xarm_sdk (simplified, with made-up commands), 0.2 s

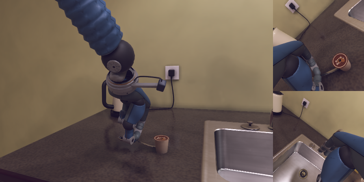R 693 -485 296, 0 0 -100, 100 0 0, 154, tips 26 -17 196, 37 167 199, 7 168 200, -22 168 194. L 804 -29 23, 1 17 -98, -100 6 0, 0, tips 30 -63 176, 34 -83 178, 11 -70 111, -19 -66 99. Camera 232 -199 279, 96 25 -14, 25 -97 -4
right.set_servo_cartesian([692.9, -484.6, 296.2, -179.9, -0.1, 90.0])
right.set_gripper_position(850)
right.move_thumb(26.3, -17.3, 196.4)
right.move_index(37.1, 167.0, 198.5)
right.move_middle(7.0, 167.8, 199.6)
right.move_ring(-22.1, 168.4, 193.7)
left.set_servo_cartesian([803.8, -28.8, 22.8, -180.0, 10.0, -93.4])
left.set_gripper_position(0)
left.move_thumb(29.6, -62.6, 175.7)
left.move_index(33.8, -83.1, 178.3)
left.move_middle(11.2, -69.9, 111.0)
left.move_ring(-18.6, -65.5, 98.7)

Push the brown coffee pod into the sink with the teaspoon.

right.set_servo_cartesian([692.8, -485.0, 295.9, -179.9, -0.1, 90.0])
left.set_servo_cartesian([806.7, -39.0, 22.1, -180.0, 9.9, -93.4])
left.set_gripper_position(2)
left.move_thumb(30.5, -66.4, 173.8)
left.move_index(33.8, -80.2, 177.1)
left.move_middle(11.0, -69.4, 110.8)
left.move_ring(-18.6, -65.5, 98.8)
